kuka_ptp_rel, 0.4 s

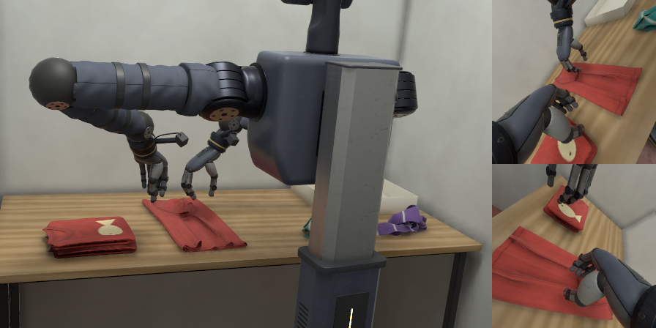R joints 69 12 -89 91 69 -58 0, 452 104 102, -2 -15 -99, 19 97 -15, 36, tips 15 22 124, 21 72 125, 4 72 125, -12 73 121, -28 74 109. L joints 53 96 -84 142 51 -33 27, 333 275 146, -1 -2 -100, -83 55 0, 36, tips 15 -22 124, 21 -72 126, 4 -72 126, -13 -73 122, -28 -75 109. Torso joints 730. Base. Camera -1074 692 610, 88 -41 -24, -41 -91 7

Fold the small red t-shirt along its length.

R: PTP_REL {A1 -5.65, A2 10.86, A3 0.34, A4 18.28, A5 -16.76, A6 -0.06, A7 23.07}
L: PTP_REL {A1 -2.33, A2 -4.86, A3 -3.50, A4 -1.58, A5 -13.06, A6 0.04, A7 11.89}
L: GRIP(35.8)
